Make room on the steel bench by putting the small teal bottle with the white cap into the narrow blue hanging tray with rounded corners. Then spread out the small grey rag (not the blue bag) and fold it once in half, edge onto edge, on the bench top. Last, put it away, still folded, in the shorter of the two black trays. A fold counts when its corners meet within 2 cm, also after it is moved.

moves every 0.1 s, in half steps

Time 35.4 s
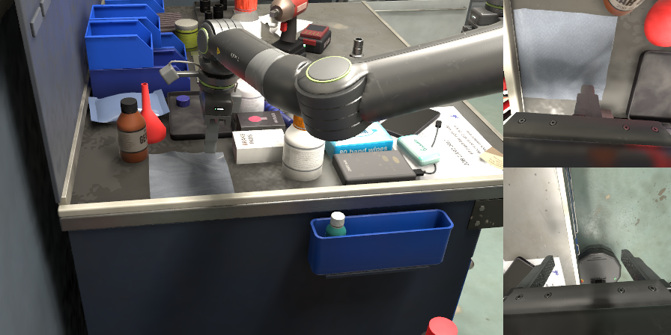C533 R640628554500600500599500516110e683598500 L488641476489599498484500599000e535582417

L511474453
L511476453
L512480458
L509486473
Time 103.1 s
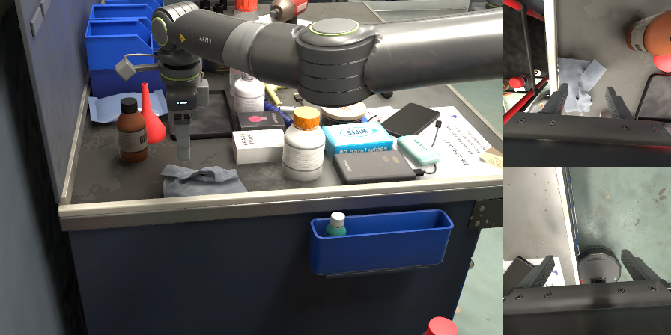C533 R640628554500600500599500516110e683598500 L477629461500600501484499599061e532567410

hold
L504496495
hold
hold
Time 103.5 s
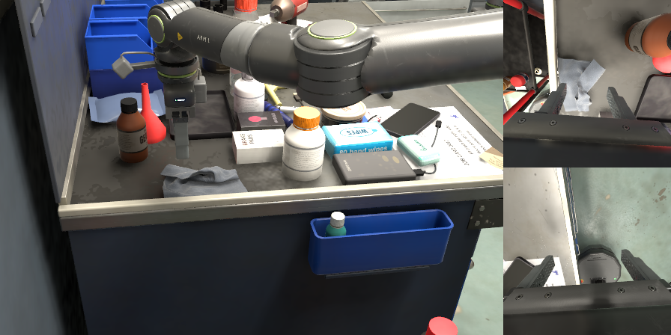C533 R640628554500600500599500516110e683598500 L476629461500600501484499599066e532568412

hold
hold
hold
hold
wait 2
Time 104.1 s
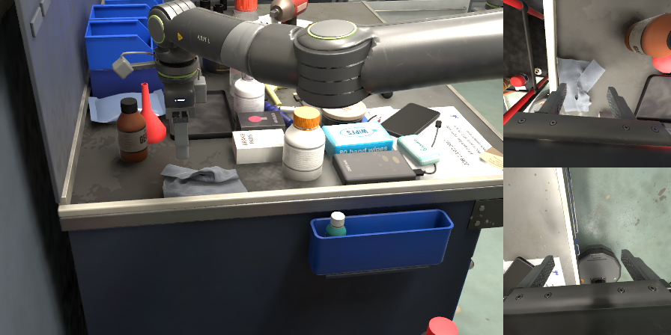C533 R640628554500600500599500516110e683598500 L476629461500600501484499599066e532568412

L505498497
L503498498
L503498498
hold
hold
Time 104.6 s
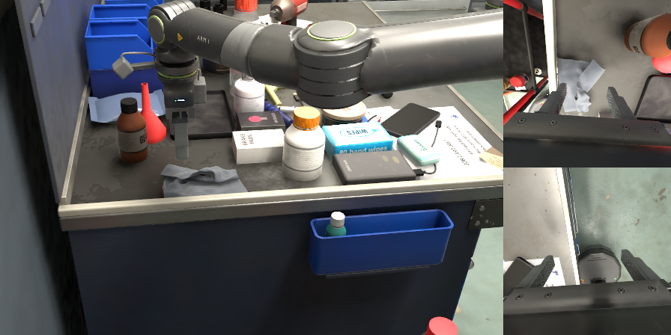C533 R640628554500600500599500516110e683598500 L476629461500600501484499599066e532569413

L501506483500506504483
L494514468501512506465
L491516463501512506500
L491516463501512506460
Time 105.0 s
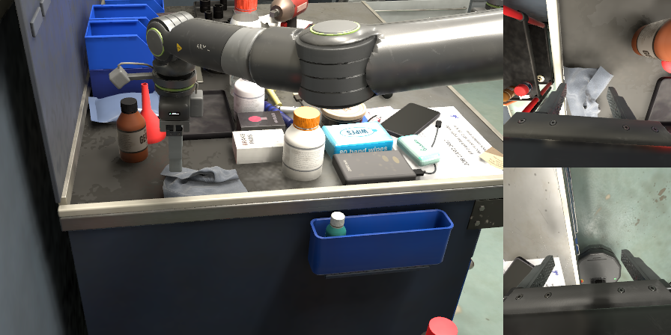C533 R640628554500600500599500516110e683598500 L474633456496600501492498600059e532567408

L492516465503514505460
L493518466503512505460
L496526470500510504469
L498532478499508503500
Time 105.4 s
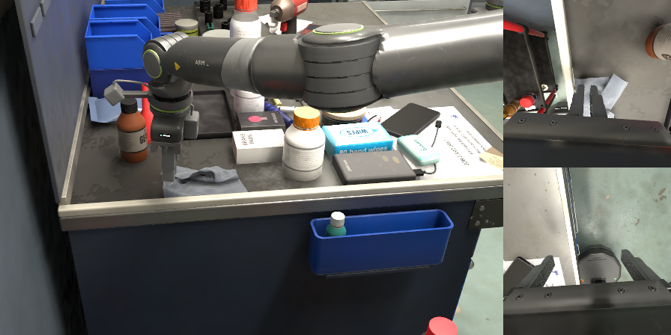C533 R640628554500600500599500516110e683598500 L472639449493600503501497600003e533566404

L501536490501504502500
L502536499
L501532506
L502522511
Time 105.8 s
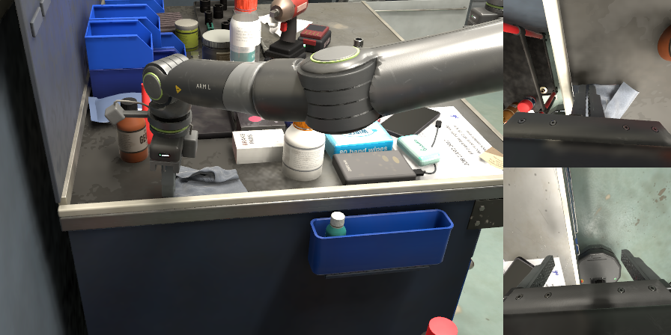C533 R640628554500600500599500516110e683598500 L471647450493600504502496600003e534574406

L504510507
L506502501500500500518
L506502506500502500500
L505502516500504500536
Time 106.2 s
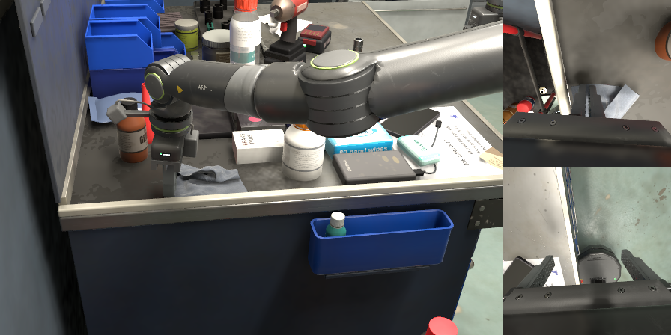C533 R641628554500600500599500516110e683598500 L471647452493600503503497600012e534576408

L506502522
L505502520500502500538
L506502517500504500500
L506502517503504501527
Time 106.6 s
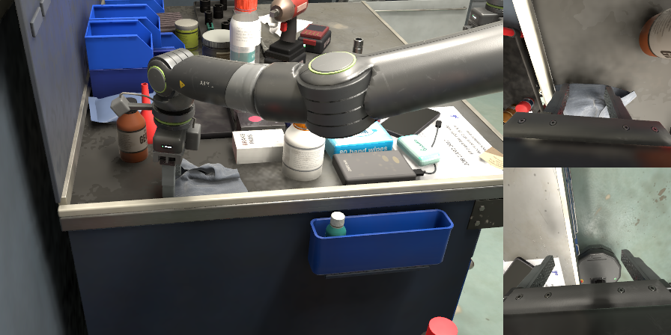C533 R641628554500600500599500516110e683598500 L472647457493600503506497600064e534579412

L507502519503504501500
L507502519500504500521
L506502522502504499500
L506502522502504499521
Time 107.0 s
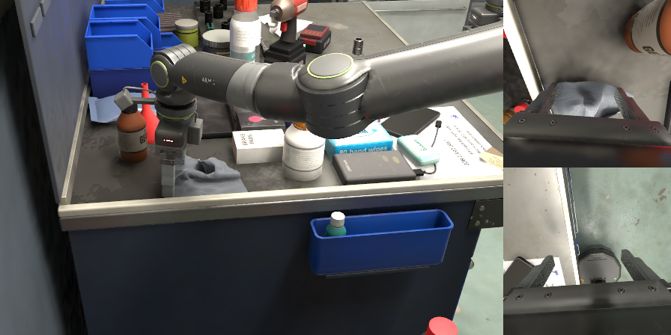C533 R640628554500600500599500516110e683598500 L472647462493600503509497600099e534581415

L506502522
L507502519503502501500
L505500511503502501500
hold
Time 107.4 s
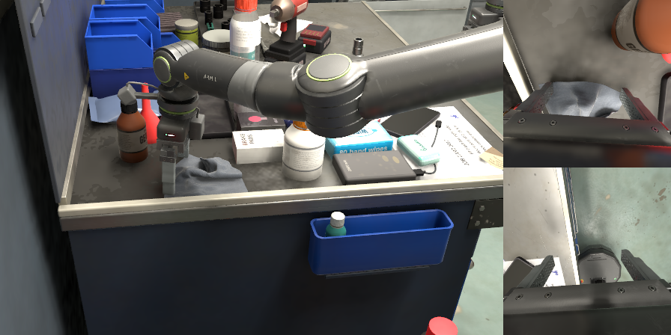C533 R640628554500600500599500516110e683598500 L473647466493600503511498599110e534582419

hold
L504498500
L506480499
L508458498503498501477
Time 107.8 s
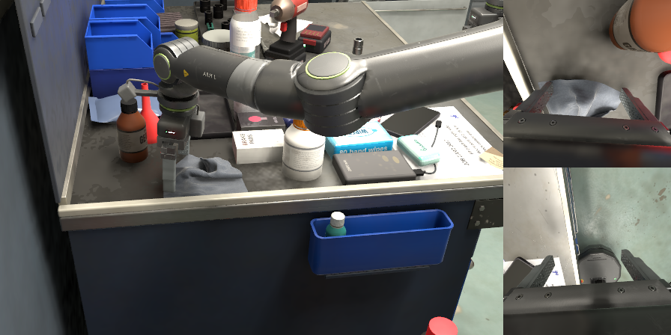C533 R640628554500600500599500516110e683598500 L473644466493600503511497599110e534582418

L525438499500488500500
L544434503497476499460
L550444505496474500500
L544458503496478500500
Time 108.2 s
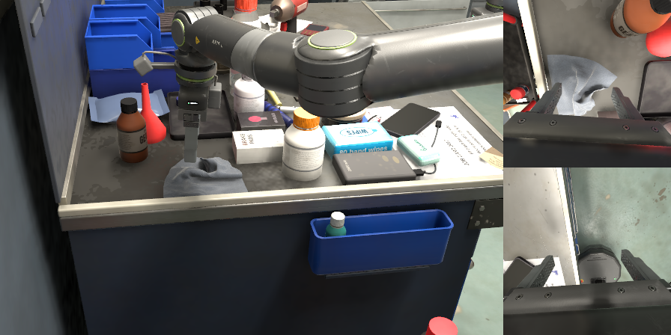C533 R641628554500600500599500516110e683598500 L481632467492600500495500600074e532571411

L526478500
hold
hold
hold
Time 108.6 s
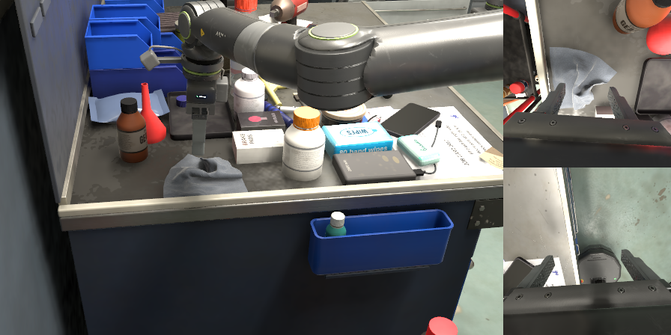C533 R640628554500600500599500516110e683598500 L483631468493600499492500600070e532568410

hold
hold
L515502486502498499486
L525510475503496498471
L529514471503496498500
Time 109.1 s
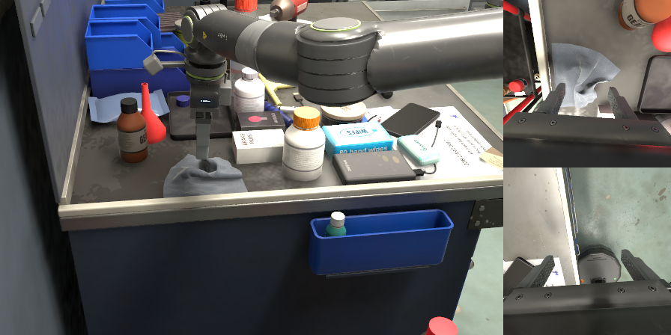C533 R640628554500600500599500516110e683598500 L485632466494600500491500600070e532565407

L530514472502496499462
L530512472502494499500
L530512472503494498476
L530512472503496498500
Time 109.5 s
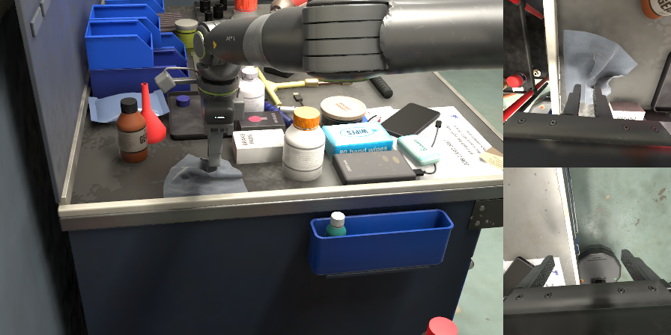C533 R640628554500600500599500516110e683598500 L491636460495600501486498599012e533555402

L528514473503498498495
L524516478503498498500
L519520481502498499500
L512522488
